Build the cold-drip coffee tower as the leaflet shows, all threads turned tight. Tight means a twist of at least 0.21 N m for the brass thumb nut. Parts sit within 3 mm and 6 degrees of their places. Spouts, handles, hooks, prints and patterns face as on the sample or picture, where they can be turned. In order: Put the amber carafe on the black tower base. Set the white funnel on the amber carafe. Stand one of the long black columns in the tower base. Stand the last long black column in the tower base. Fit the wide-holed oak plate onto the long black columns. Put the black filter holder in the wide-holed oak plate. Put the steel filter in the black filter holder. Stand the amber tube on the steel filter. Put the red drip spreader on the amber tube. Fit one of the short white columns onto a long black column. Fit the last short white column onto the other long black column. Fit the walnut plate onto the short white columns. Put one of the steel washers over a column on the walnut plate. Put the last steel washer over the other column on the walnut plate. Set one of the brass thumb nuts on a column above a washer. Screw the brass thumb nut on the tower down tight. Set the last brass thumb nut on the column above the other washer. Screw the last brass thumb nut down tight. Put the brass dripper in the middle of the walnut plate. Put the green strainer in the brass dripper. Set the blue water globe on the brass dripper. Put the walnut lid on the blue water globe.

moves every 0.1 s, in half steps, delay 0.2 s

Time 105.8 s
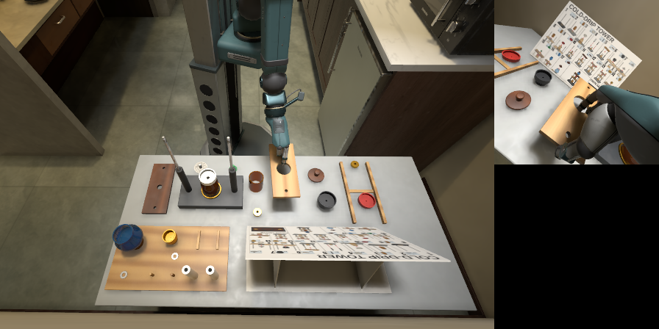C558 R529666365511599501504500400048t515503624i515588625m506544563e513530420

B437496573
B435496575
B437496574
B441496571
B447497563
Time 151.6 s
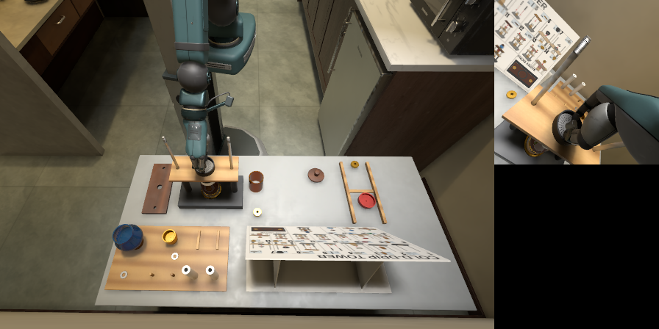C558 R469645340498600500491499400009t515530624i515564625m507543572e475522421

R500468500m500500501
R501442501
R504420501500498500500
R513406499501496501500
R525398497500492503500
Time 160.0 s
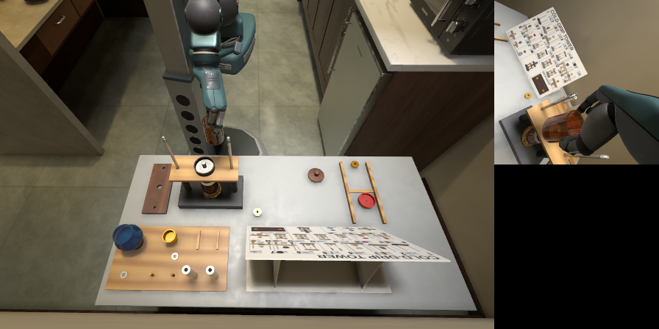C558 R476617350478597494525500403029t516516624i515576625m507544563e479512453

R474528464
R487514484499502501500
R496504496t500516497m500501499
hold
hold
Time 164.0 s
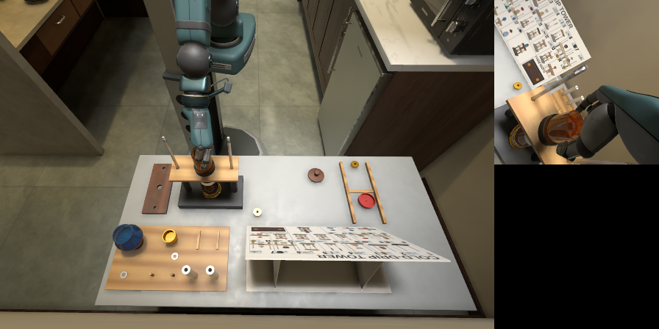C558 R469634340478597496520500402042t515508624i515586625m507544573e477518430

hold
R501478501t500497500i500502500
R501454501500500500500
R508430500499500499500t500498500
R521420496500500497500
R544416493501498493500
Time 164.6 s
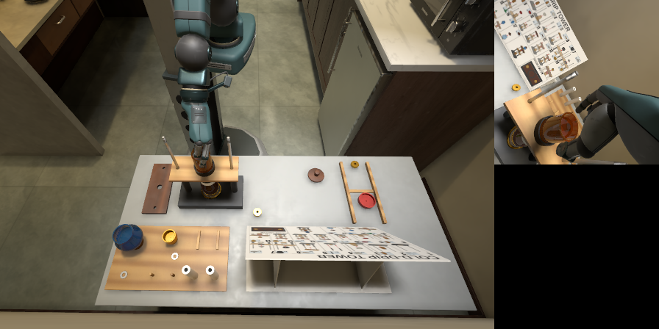C558 R469628340478597495520500402044t515506624i515587625m507543574e477516433

R568418492502496490500
R586436491503494489500
R599458490503494489500
R606486488504494487500
R610510490504492487500
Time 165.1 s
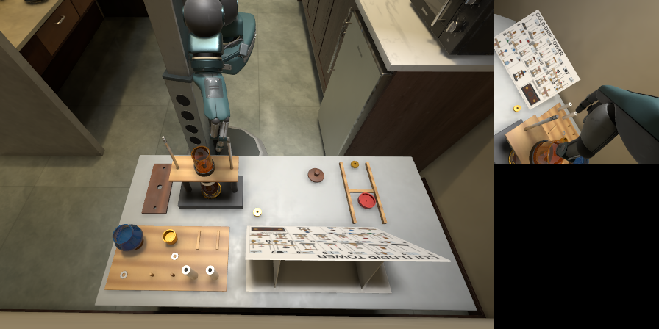C558 R485609338485599496523500403044t515506624i515587625m507543574e480513444

R610534493503492489500
R608550496503492489500
R603562497503494489500
R600566497504494490500
R599570495504494490500
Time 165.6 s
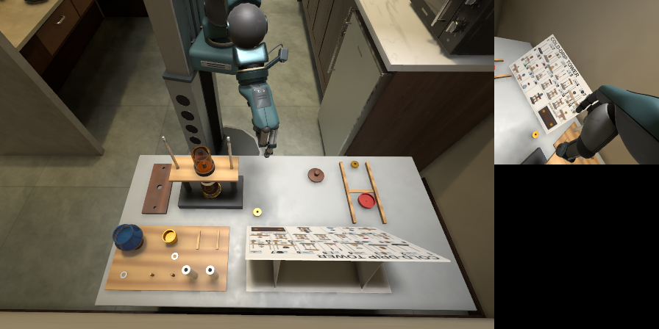C558 R512615336495600499529501404044t515506624i515587625m507543574e485515438

R596572495504496490500
R595572497504496490500
R595572497504496490500
R596572495504498490500
R595572494506500492500
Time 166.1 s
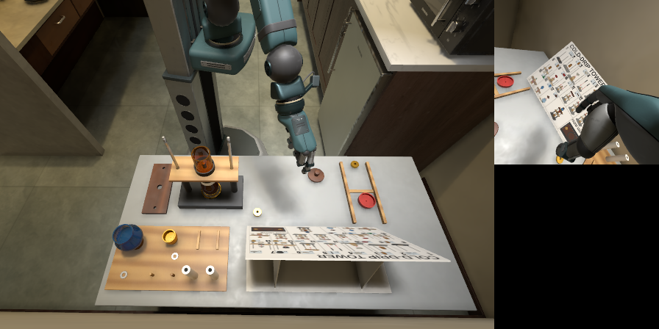C558 R536633335503600504533502406044t515506624i515587625m507543574e495522423

R593570495506500492500
R593570495506500492500
R595570494506502492500
R593570493506502492500
R593570493506502492500
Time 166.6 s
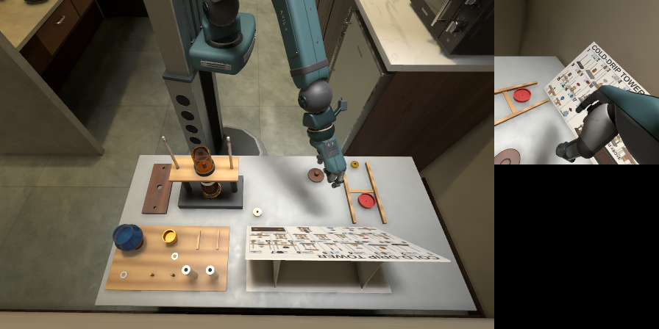C558 R560651334510599510534506406044t515506624i515587625m507543574e508535410

R593568493506502492500
R593568493506500494500
R595568491506498494500
R593568493
R589564494501496496500
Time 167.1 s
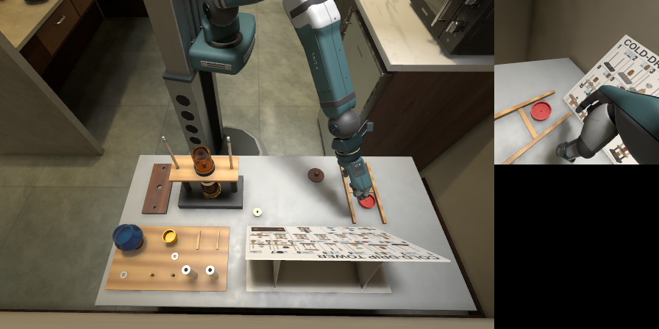C558 R584669332515598516534510407044t515506624i515587625m507543574e523553402

R572550494500496497500
R551536495499496499500
R525518497499498499500
R510506499
hold
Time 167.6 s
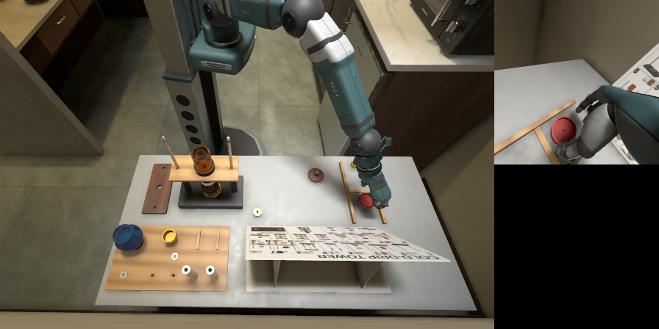C558 R603682331516597518537511408044t515506624i515587625m507543574e534574399

R500500500
hold
hold
R499512499
R499526499
R497534500
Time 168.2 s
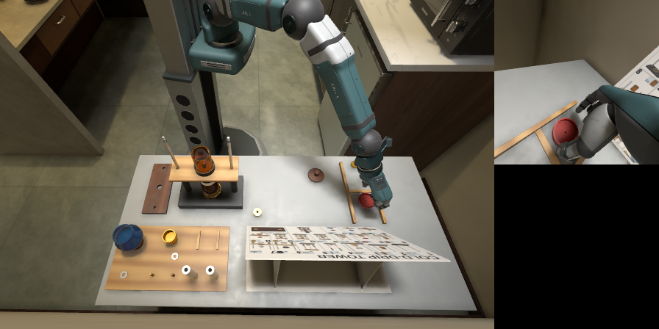C558 R604682331517597518537510408044t515506624i515587625m507543574e534575399

R500534500
R499534501
R500528500
R500516500
hold
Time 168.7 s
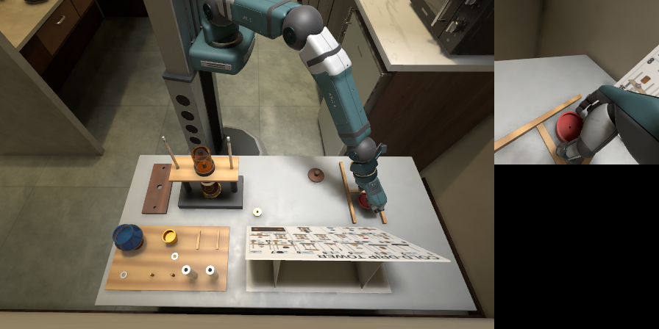C558 R603691331517597518537511408044t515506624i515587625m507543574e535581398

hold
Rt500505500i500495500
hold
Rt500505500i500495500
Rt500505500i500495500
Ri500495500
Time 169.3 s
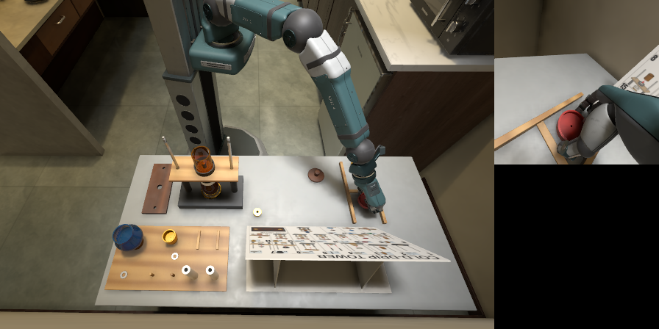C558 R603692331517597518537510408038t515510624i515583625m507543574e535583398

Rt500504500i500495500
Rt500502500i500497500
Rt501507500i501492500m500500498
Rt501512499i501488499m500500497
Rt501513499i501488499m500500497
Rt501515498i502486498m500500497
Rm500500497
Ri501486498m500500497
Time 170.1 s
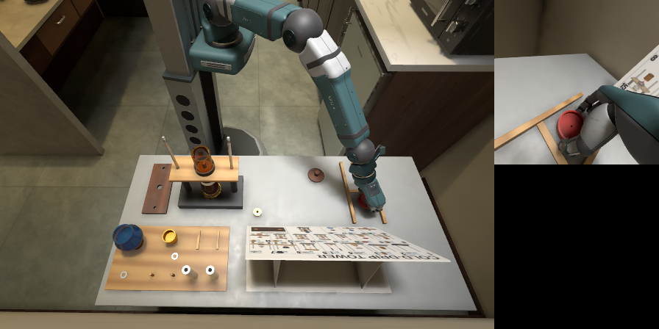C558 R603692331517597518537510408033t515513624i515579626m507543571e535583398

Rm500500497
hold
R500496500m500500497
R497480500
R494460503
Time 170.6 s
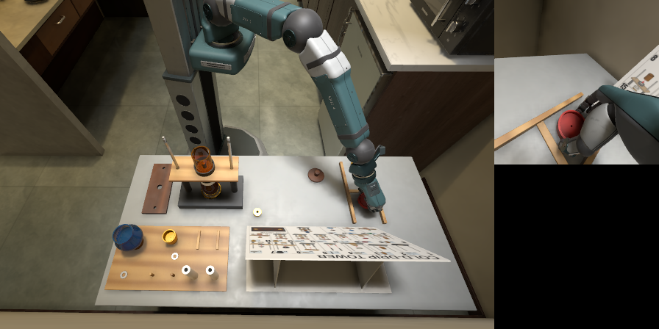C558 R603692331517597518537510408033t515513624i515579626m507543566e535583398

R479440510500502500500m500501498
R459428518500504500500
R439424526500504500500
R425426532500506500500
R419430534500508500500
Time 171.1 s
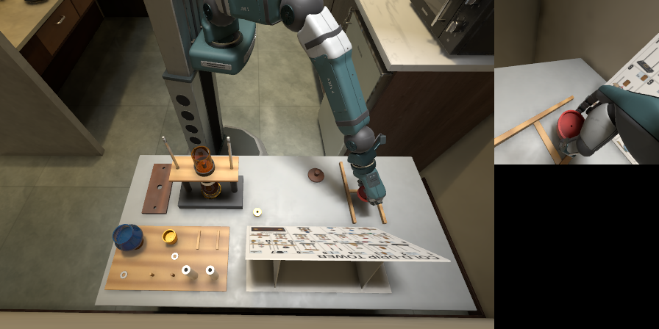C558 R597679333518597517536510407033t515513624i515579626m507544564e532570400

R415432536501508501500
R413436537501508501500
R412438536501508501500
R409440536500510500500
R408440534500510500500
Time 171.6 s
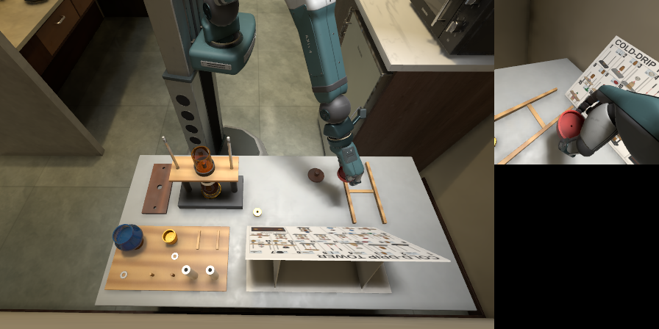C558 R574659343520597515529509405033t515513624i515579626m507544563e517541409

R406442536501512501500
R405444534501512501500
R403446533501514501500
R402448531500516500500
R401450530500516500500
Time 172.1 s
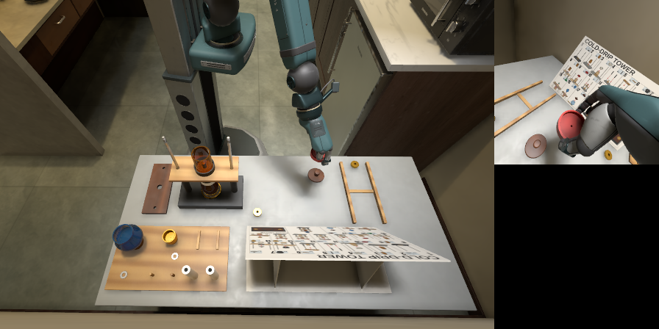C558 R552646351521597512519508402033t515513624i515579626m507544563e505527419

R399452529501518501500
R396454526501520501500
R394456523501522501500
R394454520501522501500
R392454519501524501500
